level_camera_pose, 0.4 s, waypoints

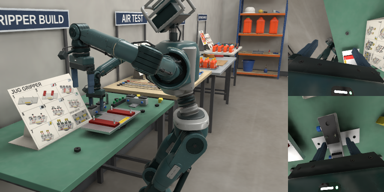R -294 546 1670, 1 100 -1, -92 2 38, 62. L -235 263 1064, 0 100 0, -65 0 76, 110. Base. Camera 578, 0 27 96, 100 0 0
R427637668501600499408502538062 L441566516500600500435500576110 B500500500

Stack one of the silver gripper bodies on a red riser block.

R427637668501600498408502538016
